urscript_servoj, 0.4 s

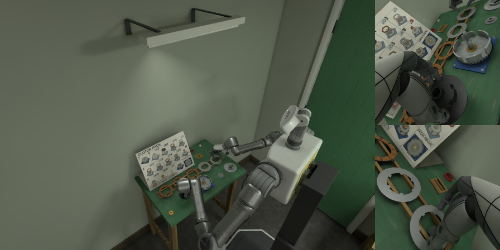R joints 27 38 -57 104 13 -59 52, 603 -148 50, 3 -1 -100, 96 29 2, 21, tips 15 25 123, 17 76 124, 7 47 80, -11 43 71. L joints 4 44 -18 121 50 -66 -10, 517 287 108, 2 -1 -100, -71 70 -2, 56, tips 13 -14 134, 26 -86 135, 6 -87 135, -11 -47 60. Torso joints 903. Camera -149 935 1377, 56 -56 -61, -71 -70 -1
servoj([0.4690, 0.6669, -0.9976, 1.8090, 0.2205, -1.0295, 0.9140]) # right
rq_move(204) # right
set_thumb([0.015, 0.025, 0.123]) # right
set_index([0.017, 0.076, 0.124]) # right
set_middle([0.007, 0.047, 0.080]) # right
set_ring([-0.011, 0.043, 0.071]) # right
servoj([0.0768, 0.7602, -0.3188, 2.1069, 0.8716, -1.1588, -0.1687]) # left
rq_move(116) # left
set_thumb([0.013, -0.014, 0.134]) # left
set_index([0.026, -0.086, 0.135]) # left
set_middle([0.006, -0.087, 0.135]) # left
set_ring([-0.011, -0.047, 0.060]) # left
set_torso([0.903])

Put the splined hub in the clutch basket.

set_thumb([0.015, 0.024, 0.123]) # right
servoj([0.1091, 0.5467, -0.4394, 2.2227, 0.4352, -1.3527, 0.2369]) # left
rq_move(153) # left
set_thumb([0.014, -0.047, 0.127]) # left
set_index([0.024, -0.069, 0.132]) # left
set_middle([0.006, -0.071, 0.131]) # left
